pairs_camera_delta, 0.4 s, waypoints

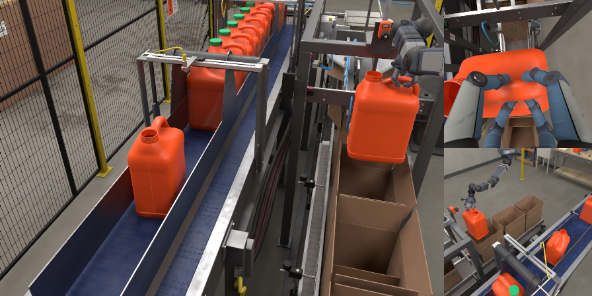R 714 -269 1581, 8 57 82, 42 72 -55, 36, tips 0 -28 145, 27 -7 145, 0 24 144, -20 10 145. Base. Camera 1538, -1 -84 -55

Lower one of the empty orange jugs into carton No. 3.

position x=-2 y=+113 z=+91 rotation rx=+0.5 ry=+1.0 rz=+1.4 grip=-15 thumb thumb_x=-1 thumb_y=+25 thumb_z=-13 index index_x=-33 index_y=+25 index_z=-21 middle middle_x=+15 middle_y=-32 middle_z=-22 ring ring_x=+32 ring_y=-28 ring_z=-24 | base forward=+0 left=+0 turn_left=+0.0
